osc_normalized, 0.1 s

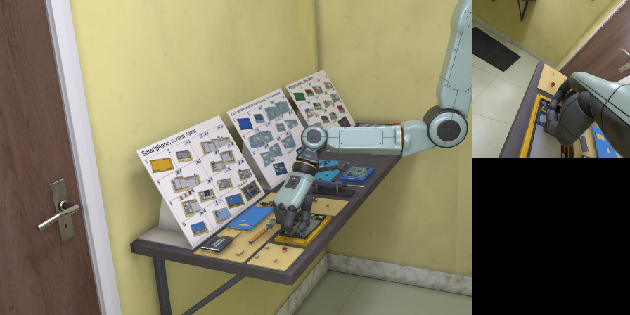R 470 289 13, 0 1 -100, 19 98 1, 0, tips 22 45 127, 25 66 130, 8 53 77, -13 51 69. Base. Camera -142 1501 649, 52 -80 -29, -85 -52 -9

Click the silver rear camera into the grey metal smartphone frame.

[0.004, 0.005, 0.016, 0.000, 0.000, 0.000, 1.00, 0.000, 0.000, 0.000, 0.000, 0.000, 0.000, 0.000, 0.000, 0.000, 0.000, 0.000, 0.000, 0.000, 0.000, 0.000]
